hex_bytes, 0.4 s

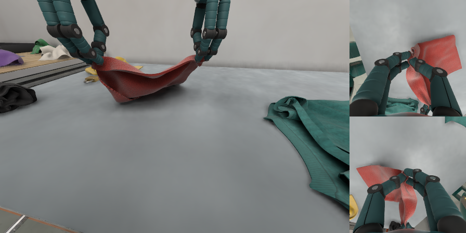R 63 38 295, 0 100 -1, 30 -1 -96, 0, tips 0 -12 144, 12 0 145, -12 1 147. L -154 35 246, 0 100 0, 18 0 98, 0, tips 0 12 144, 12 -2 146, -12 -2 145. Base. Head 14 35. Camera 317, 0 58 81, 100 0 0

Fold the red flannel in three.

99588E61B8077F2A4BFED8008008008008008008008008006E099F60A7FE7EC81BFFF800800800800800800800800800800800800800800
